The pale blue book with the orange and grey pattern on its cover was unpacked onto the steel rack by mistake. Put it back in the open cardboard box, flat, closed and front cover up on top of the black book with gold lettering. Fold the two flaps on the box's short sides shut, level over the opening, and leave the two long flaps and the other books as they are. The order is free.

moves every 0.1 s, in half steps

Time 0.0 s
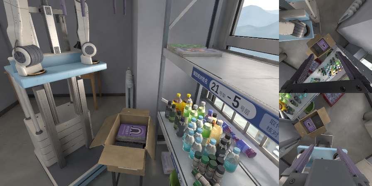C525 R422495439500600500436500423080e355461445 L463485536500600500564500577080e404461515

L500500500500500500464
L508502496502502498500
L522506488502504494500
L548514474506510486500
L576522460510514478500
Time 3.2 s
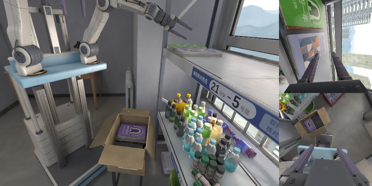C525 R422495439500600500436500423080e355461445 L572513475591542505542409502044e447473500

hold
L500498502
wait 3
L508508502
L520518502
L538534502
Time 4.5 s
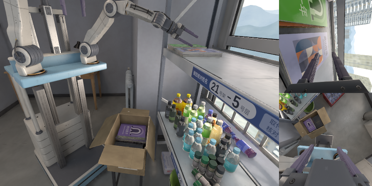C525 R422495439500600500436500423080e355461445 L583524476590543505543410503044e458482497

L520526500
L512518500
hold
hold
hold
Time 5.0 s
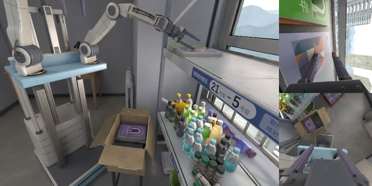C525 R422495439500600500436500423080e355461445 L586527476590542505542409503043e461484497

hold
L500504500
L500506500
L496506500
L490506500
L478506500
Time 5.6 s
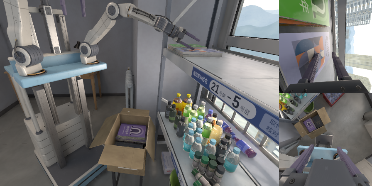C525 R422495439500600500436500423080e355461445 L586527476591542505542409503043e461484497

L464506498
L454506498
L448506496
L446508498
L444508498
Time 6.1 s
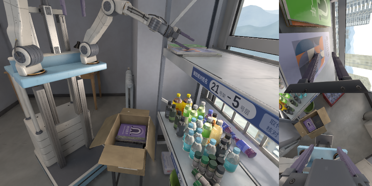C525 R422495439500600500436500423080e355461445 L578527475591542505541409503043e455479497

L448508498
L452508496
L462508496
L470508498
hold
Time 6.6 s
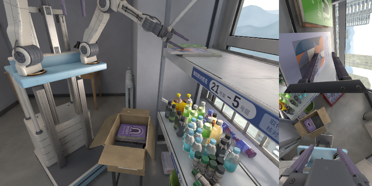C525 R422495439500600500436500423080e355461445 L569528475591541505541409503042e448474498

hold
hold
hold
L498496500500500502500
L496490500
L486478500500500500500
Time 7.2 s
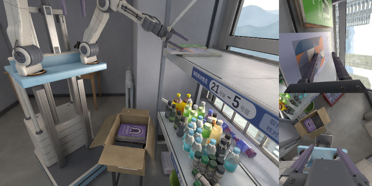C525 R422495439500600500436500423080e355461445 L568527475591542505542409503044e448474499

L474466498502500498500
L450466496502500492500
L426472494502500488500
L402484493500500484500
L388494493500500480500
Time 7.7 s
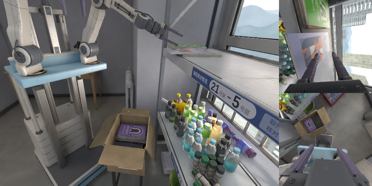C525 R422495439500600500436500423080e355461445 L557521474593537506537407502044e438469500

L388508495502500476500
L398522495502500472500
L422542496502500468500
L446560496502500464500
L480568494502502464500
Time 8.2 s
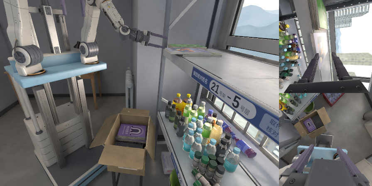C525 R422495439500600500436500423080e355461445 L538527473598517507517401500044e431466500

L508566496500502468500
L538548500500502476500
L558530504500500486500
L566514504
L564506504
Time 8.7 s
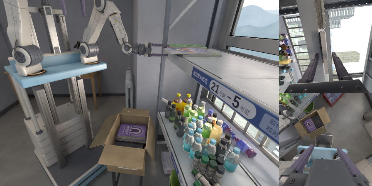C525 R422495439500600500436500423080e355461445 L545536473600501506501400500044e446475492

L552502504
L538500504
hold
hold
hold
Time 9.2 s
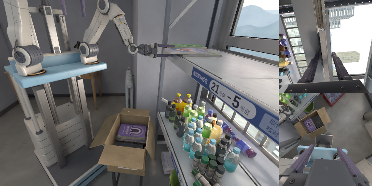C525 R422495439500600500436500423080e355461445 L552537474600501506501400499044e450477492

hold
L500500500500500500460
L500500500500500500460
L500498500500500500467
hold
L500500500
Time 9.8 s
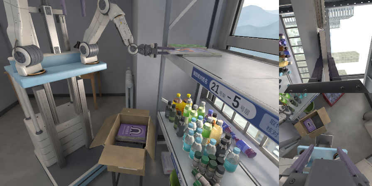C525 R422495439500600500436500423080e355461445 L552537474600500506500400500014e450478492

hold
L498498500
L494492500
L478480504500498502500
L456464512498494502500
L430450522496490500500
L408438533492484496500
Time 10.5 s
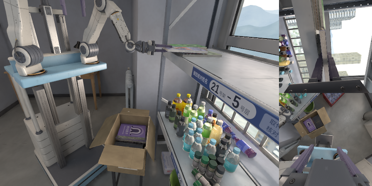C525 R422495439500600500436500423080e355461445 L547533475600503509503400501014e444473494

L390436541490480496500
L380434547490478496500
L376434549490478496500
L374436549490478496500
L374438549490476496500
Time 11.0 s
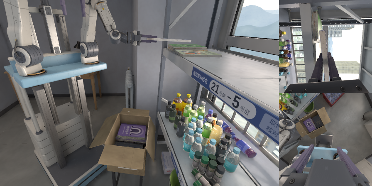C525 R422495439500600500436500423080e355461445 L523520484597504523502400508014e423464502

L374438549490476496500
L374438549492476496500
L376438549492476496500
L386448543490476498500
L406466533488472498500
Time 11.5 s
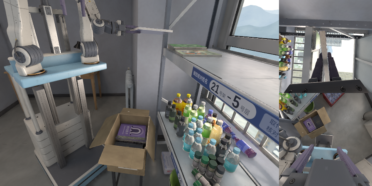C525 R422495439500600500436500423080e355461445 L497508494592506539500401516014e405461518

L432490518486466498500
L460514500484462496500
L480532486484458496500
L492542480482456496500
L496548478482456498500
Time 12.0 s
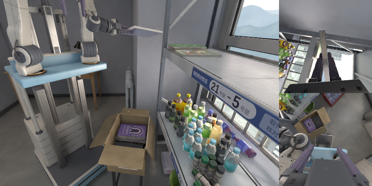C525 R422495439500600500436500423080e355461445 L488511495578513562494404527014e410461509

L498550476482456498500
L498550476482456498500
L498550474484456496500
L496550474484458496500
L496550474484458498500
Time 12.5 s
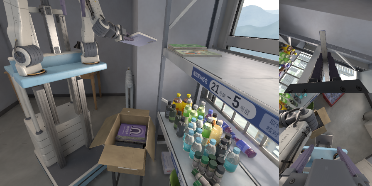C525 R422495439500600500436500423080e355461445 L487522490554523581483409537014e422466491

L496550472482458498500
L496550472482456498500
L496552472482456498500
L494550472482456500500
L494550470482456500500
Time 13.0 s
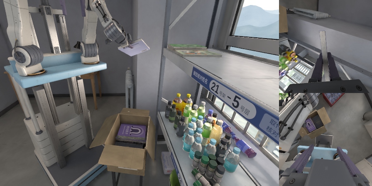C525 R422495439500600500436500423080e355461445 L486532484529534589472414542014e433474479

L494550468482456500500
L496552468482456498500
L496552468482458498500
L496550468482458500500
L496550466482456500500
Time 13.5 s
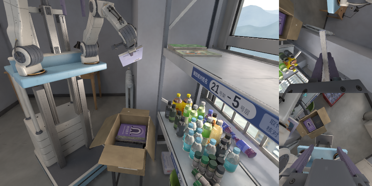C525 R422495439500600500436500423080e355461445 L485543478500548588458420543014e443483473

L496550466482456500500
L496550464482456500500
L496550464482456500500
L496550462482456502500
L498550462482456502500
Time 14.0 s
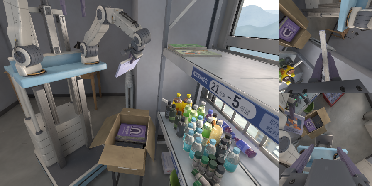C525 R422495439500600500436500423080e355461445 L485555470471561574443427538014e453492471

L496550462482456502500
L498548462482456500500
L498548462482456500500
L500548460482456500500
L500548460482456502500
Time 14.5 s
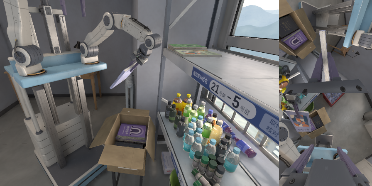C525 R422495439500600500436500423080e355461445 L484565461450570551433432528014e461499473

L500548460480456502500
L500548458480456502500
L500546460480456502500
L502544460482458502500
L502538466484464502500
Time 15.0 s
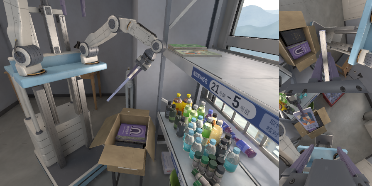C525 R422495439500600500436500423080e355461445 L484576453438576522426435516014e466502477

L502528474488472502500
L502516482494482502500
hold
L500502498498496502500
hold
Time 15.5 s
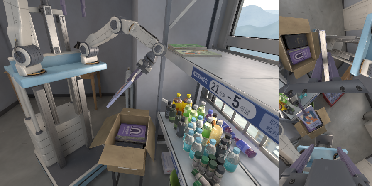C525 R422495439500600500436500423080e355461445 L485580449436576510424435509014e468503479

hold
L500496500500500504500
hold
hold
hold
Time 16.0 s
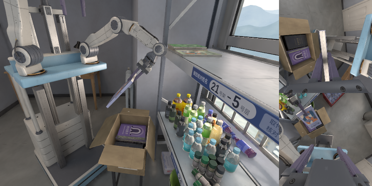C525 R422495439500600500436500423080e355461445 L485580449435576509425435509014e468503479

hold
hold
L498498500
L496498500
hold
L498498500
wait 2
R498502500 L500500500
R498508500e500508500 L500506500e500508502
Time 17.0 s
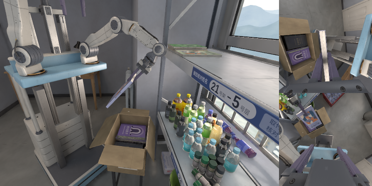C525 R422495439500600500436500423080e355461445 L485580449435576509425435509014e468503479

R500518500e500520500 L500516500e500518502
R500530500e502534500 L500530500e500532502
R500542500e502544500 L500540500e500544502
R500554500e498550500 L500552500e502552500
R500564500e494552500 L498562500e502556500
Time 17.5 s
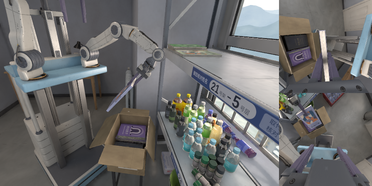C525 R422503439500600500436500423080e355468445 L485588449435576509425435509014e468509479

R500562500e496552500 L498560500e502556500
R500558500e498552500 L498554502e502554500
R498552500e500552500 L500550500e502554500
R498550500e500552500 L500548500e500552502
R498552500e500552500 L500550500e500554502
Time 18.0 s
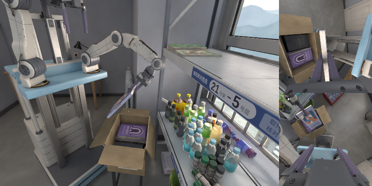C525 R422514439500600500436500423080e354478445 L485599449435576509425435509014e468521478

R500550500e502554500 L500548500e500552502
R500552500e500554500 L500550500e500554502
R500552500e502554500 L500550500e500554502
R500552500e502554500 L500548500e500552502
R500554500e500554500 L500550502e500554502
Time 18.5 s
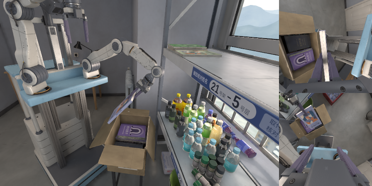C525 R422526439500600500436500423080e355489445 L485611449435576509425435509014e468532478

R500552502e500554500 L500550502e500552502
R500554502e500554500 L500552500e500554500
R500550500e500554500 L500550500e500554500
R498552500e500554500 L500550500e500554500
R498552500e500554500 L498550500e500554500
